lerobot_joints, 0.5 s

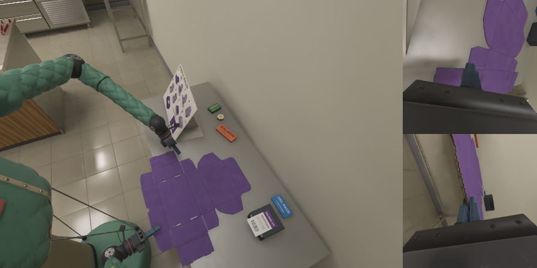R joints 35 43 -113 118 -61 -85 23, 431 -94 812, 96 20 -19, 19 0 98, 3. L joints 47 60 -83 110 63 -32 57, 657 233 855, 31 -52 -80, 0 -84 54, 0. Torso joints 870. Base. Camera 528 -328 1814, 25 53 -81, 91 -41 2
{"right_j1.pos": 34.9, "right_j2.pos": 42.7, "right_j3.pos": -113.4, "right_j4.pos": 118.5, "right_j5.pos": -61.4, "right_j6.pos": -85.2, "right_j7.pos": 22.9, "right_grip.pos": 2, "left_j1.pos": 46.6, "left_j2.pos": 60.5, "left_j3.pos": -82.5, "left_j4.pos": 110.4, "left_j5.pos": 62.8, "left_j6.pos": -32.4, "left_j7.pos": 56.6, "left_grip.pos": 0, "t1.pos": 869.6, "forward.pos": 0.0, "left.pos": 0.0, "turn_left.pos": 0.0}

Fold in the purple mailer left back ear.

{"right_j1.pos": 39.4, "right_j2.pos": 46.0, "right_j3.pos": -111.4, "right_j4.pos": 127.4, "right_j5.pos": -37.5, "right_j6.pos": -77.9, "right_j7.pos": 18.4, "right_grip.pos": 0, "left_j1.pos": 46.7, "left_j2.pos": 60.5, "left_j3.pos": -82.5, "left_j4.pos": 110.3, "left_j5.pos": 63.0, "left_j6.pos": -32.4, "left_j7.pos": 56.5, "left_grip.pos": 0, "t1.pos": 869.0, "forward.pos": 0.0, "left.pos": -0.1, "turn_left.pos": 0.0}
